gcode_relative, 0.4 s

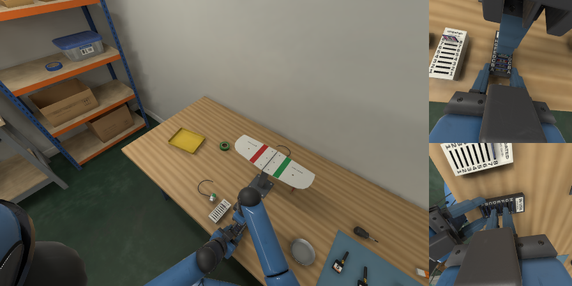R 404 -57 59, 0 0 -100, 84 -55 0, 13. L 364 -31 21, 64 -42 -64, -55 -83 0, 46. Base. Camera 108 13 872, 66 11 -74, 16 -99 0

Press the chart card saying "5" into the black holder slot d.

T1 G91 G1 X0.0 Y-0.4 Z-13.1
T2 G91 G1 X0.0 Y0.0 Z0.0 A0.0 B0.0 C0.0 S35.8
